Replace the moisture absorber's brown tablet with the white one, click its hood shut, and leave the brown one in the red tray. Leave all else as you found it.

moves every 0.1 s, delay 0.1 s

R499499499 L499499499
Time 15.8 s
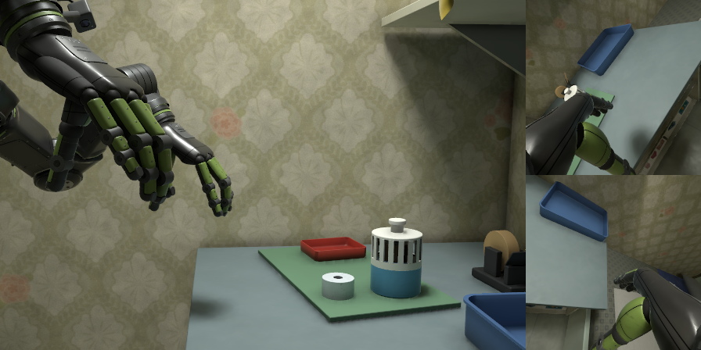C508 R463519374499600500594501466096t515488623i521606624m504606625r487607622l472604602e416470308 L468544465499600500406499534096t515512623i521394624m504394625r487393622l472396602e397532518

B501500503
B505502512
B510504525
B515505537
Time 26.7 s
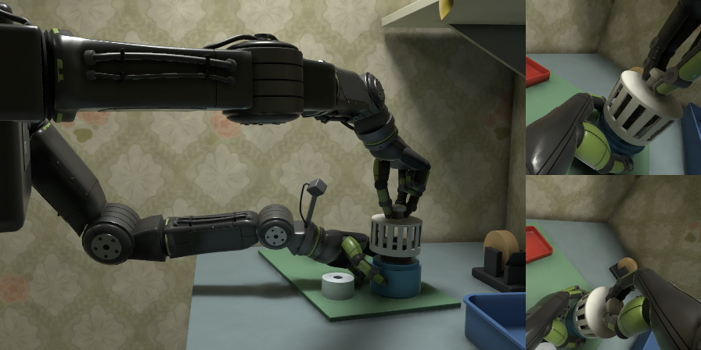C508 R557546484500600500583500556015t516532624i524561625m506562625r490541557l479540552e498496403 L556578484572550451444500417080t517499625i524404626m506404625r490459557l478459552e431560488

R500479499r499501499l500501499 L499500499
R499488499 Lr500499499l500499499
hold
hold
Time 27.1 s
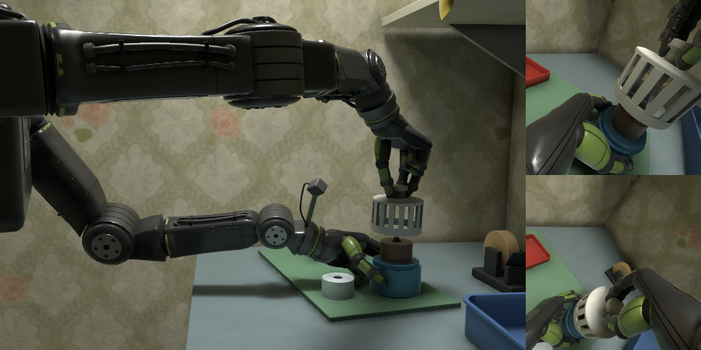C508 R558538484500600500583500556015t516532623i524561625m506562625r490542556l478541551e498492403 L556578484572550451444500417080t516499625i524404626m506404625r490458557l478458552e431560488

R503494490500502500500t501526490r500501500 Lt499473499i499512502m500514500
R509489481500503500500t501524491i498488496m500485494 Lt500491500i500504500m500505500
R514484471500503500500t501523491i498489496m500486494 Lt500501500i500499500m500499500
R517482465500504500500t501522492i498490496 L499500499t500503500i500497500m500497500
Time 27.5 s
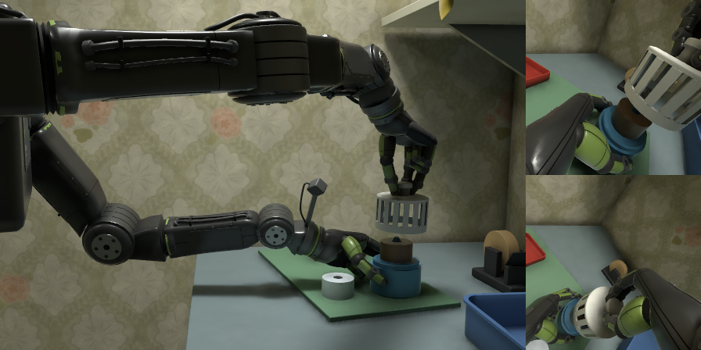C508 R560536480500600500584500554015t516532624i524561625m506562625r490543556l478542551e500490400 L556578484572550451444500417081t516500625i524403626m506403625r490458556l478458551e431560488

R520478460500505500500t501521493i498490497 L500495499502501502500t500505500m500495500
R521477458500505500500m499487495 L500489499504502504500t499511499i499493499m500490500r500501504l500501501
R520478460500504500500t501520493 L500482498506504506500m500493500l500502503
R517481464500504500500 L500480498508505508500t499506499r500502507l501503506
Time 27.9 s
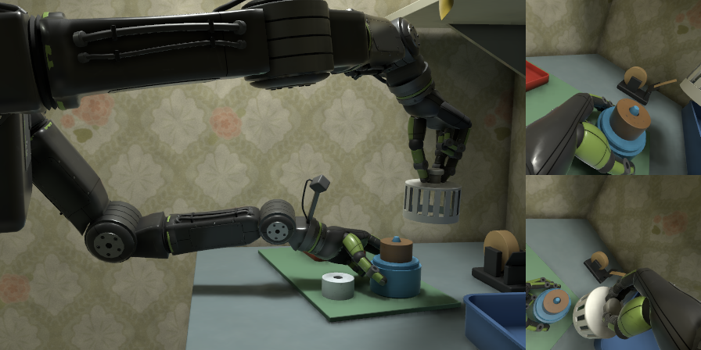C508 R569527464500600500588500548016t516531624i524561625m507562626r490543556l478542551e504486387 L556577484569554452443501418093t516506624i524399626m506397625r490458557l478458551e432559490

R513485472500503500500 L501477499510505510500l501501503
R510488480500502500500 L501477499511506511500r500500504l501502503
R505493489 L501480498512506511500r500500502l501501503e519477513
R500497496499501500500 L501484498512506511500r500500502
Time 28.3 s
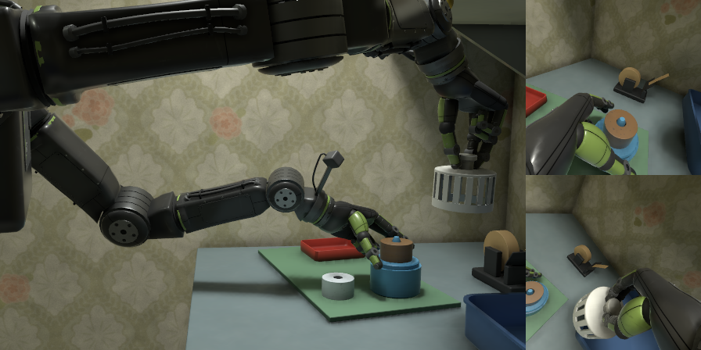C508 R575521451500600501590500544016t516531624i524561625m507562626r490543556l478542551e506483380 L556569483557569456436504423096t515512623i524394624m506394625r490460563l478460556e438552495

L501486498512506512500r500500502
L501488497512507512500
L502489497512507511500r500500501l500499501
L502490498511506511500
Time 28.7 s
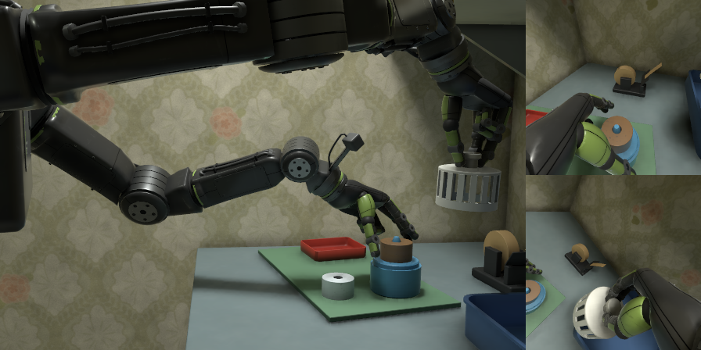C508 R576520450500600500590500543016t516531624i524561625m507562626r490543556l478542551e506482380 L557564483540585466428506430096t515512623i524394624m506394625r490460566l479462559e446543498

L501489497511506512500
L501489497512506512500
L501490497512506511500
L502491497512506511500
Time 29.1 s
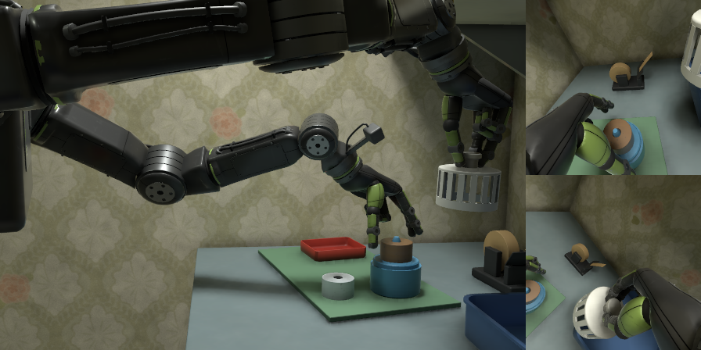C508 R576520450500600500590500543016t516531624i524561625m507562626r490543556l478542551e506482380 L557560483521596480421504438096t515512623i524394624m506394625r490460566l479461560e454533496

L501491497511506510500
L500492497509505509500
L500495498507504507500
L500496498506503505500e509483493
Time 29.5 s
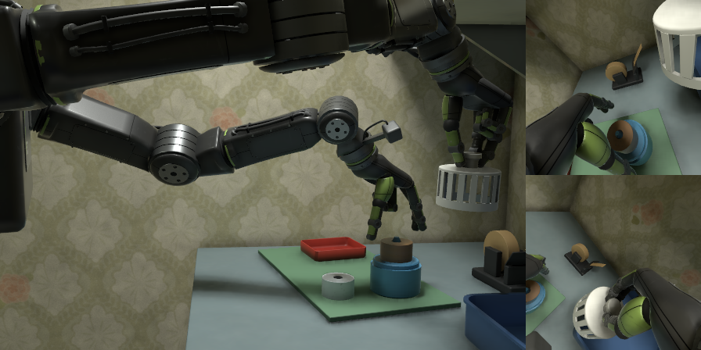C508 R576520450500600500590500543016t516531624i524561625m507562626r490543556l478542551e506482380 L557557482505600494416501446096t515512623i524394624m506394625r490460566l479461560e461524491

L500497499504501503500
L499497501501500501500
hold
L498499500
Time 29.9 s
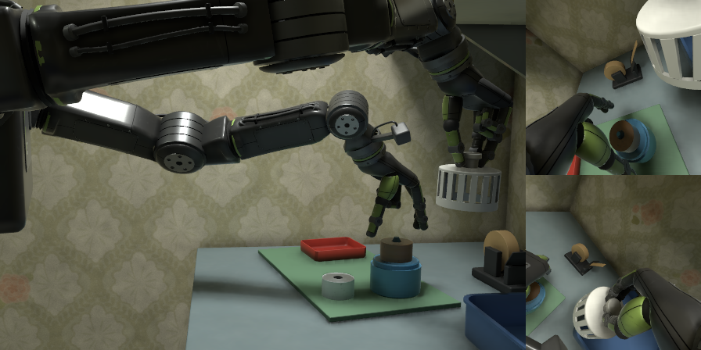C508 R576521450500600500590500543016t516531624i524561625m507562626r490543556l478542551e506482380 L558556482499600500415500448096t515512623i524394624m506394625r490460566l479461560e463519489

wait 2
L498499500
R498499501
L498499501
hold
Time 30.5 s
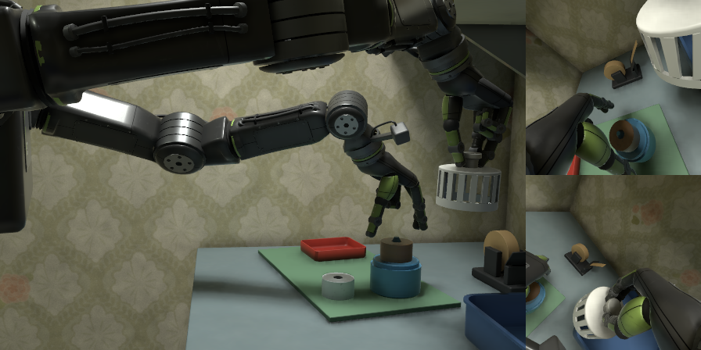C508 R576520450500600500590500543016t516531624i524561625m507562626r490543556l478542551e506482380 L558556482500600500415500448096t515512623i524394624m506394625r490460566l479461560e463519489

hold
hold
L499503501t500489501i500512501m500512500
L499509502
L499513502t499487501i500512500m500512500
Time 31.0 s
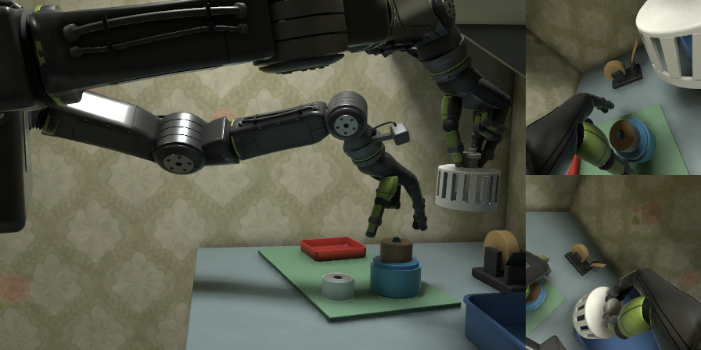C508 R576521451500600500590500543016t516531624i524561625m507562626r490543556l478542551e506482380 L558557483500600500415500448096t516510624i524397625m506396625r490460566l479461560e463520489

L499513502t499488500i500510500m500512500
Ri499491497m499487494 L499511501t500496500i500501500m500503500
L498509500t501489500i500505500m500506499r500500498l500500498
Lt500498500i500501500m500501500r500500499l500501500
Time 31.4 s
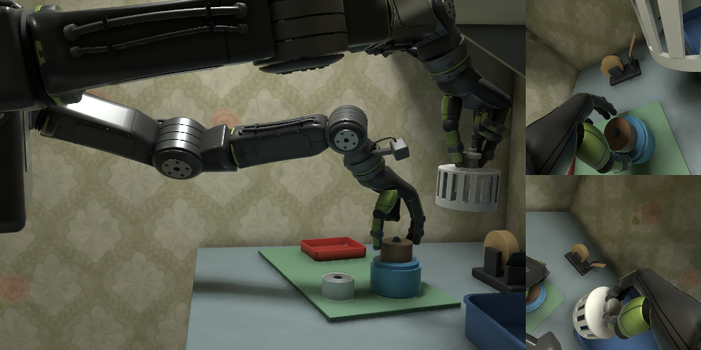C508 R576521451500600500590500543016t516531624i524561625m507562626r490543556l478542551e506482380 L558563483499600500415500448068t515495625i523412626m506411625r490460566l479461560e462522489

L499500500t500489500i500506500m500506500r500500498l500500499
Lt500501500i500502500m500502501r500500501l500500501
Lt500494500i500503500m500504500r500500501
Lt500504500i500499500m500499500
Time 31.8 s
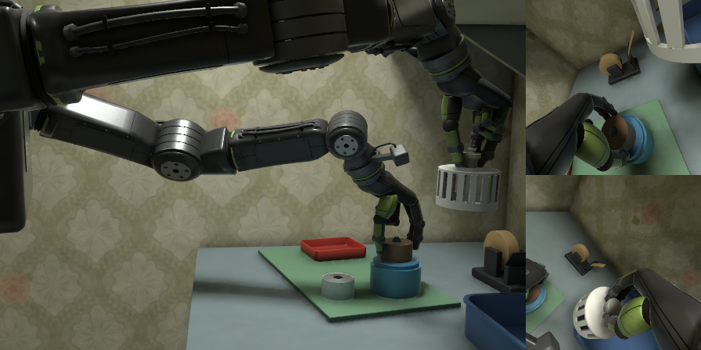C508 R576521451500600500590500543015t516531624i524561625m506562626r490543556l478542551e506482380 L558564483499600500415500448057t515487625i523415626m506415625r490460565l478461559e462522488

Lm500499500
Lt500497500i500504500m500505500
Lt500496500i500504500m500505500
Li500504500m500505500
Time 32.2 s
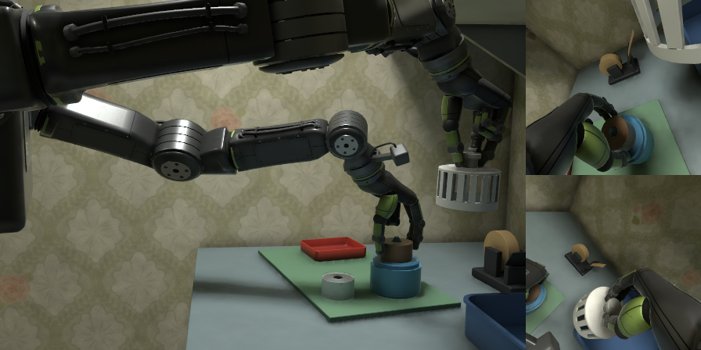C508 R576521451500600500590500543015t516531624i524561625m506562626r490543556l478542551e506482380 L558564483500600500415500448056t515488625i523417626m506418626r490460566l478461559e462522488

Lt500496500i500505500m500505500
Li500505500m500501500
Lt500501500i500505500
Lt500499500i500501500m500502500
